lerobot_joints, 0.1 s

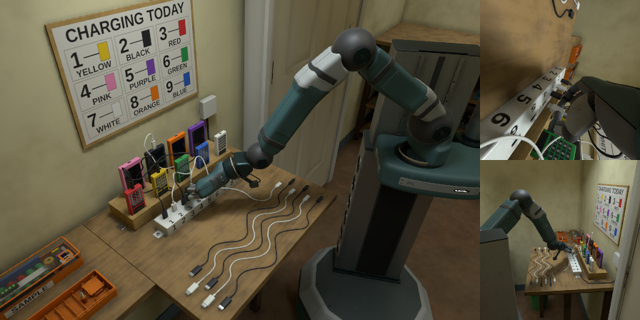R joints 70 44 105 -34 -72, 264 -648 66, -32 -80 -50, 94 -35 -3, 4, tips 19 33 107, 19 59 108, 6 45 64. Torso joints 594. Base. Camera 1011 -327 749, -79 -18 -59, -22 98 0
{"j1.pos": 70.2, "j2.pos": 44.4, "j3.pos": 104.8, "j4.pos": -34.2, "j5.pos": -72.3, "grip.pos": 4, "thumb_x.pos": 18.6, "thumb_y.pos": 32.7, "thumb_z.pos": 106.6, "index_x.pos": 18.6, "index_y.pos": 58.6, "index_z.pos": 108.4, "middle_x.pos": 6.2, "middle_y.pos": 44.6, "middle_z.pos": 64.2, "t1.pos": 594.4, "forward.pos": 0.0, "left.pos": 0.0, "turn_left.pos": 0.0}

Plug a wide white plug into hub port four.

{"j1.pos": 70.1, "j2.pos": 45.3, "j3.pos": 104.5, "j4.pos": -34.7, "j5.pos": -72.9, "grip.pos": 0, "thumb_x.pos": 18.7, "thumb_y.pos": 34.8, "thumb_z.pos": 105.5, "index_x.pos": 19.2, "index_y.pos": 54.5, "index_z.pos": 106.3, "middle_x.pos": 6.2, "middle_y.pos": 44.6, "middle_z.pos": 64.3, "t1.pos": 594.4, "forward.pos": -0.1, "left.pos": 0.0, "turn_left.pos": 0.0}
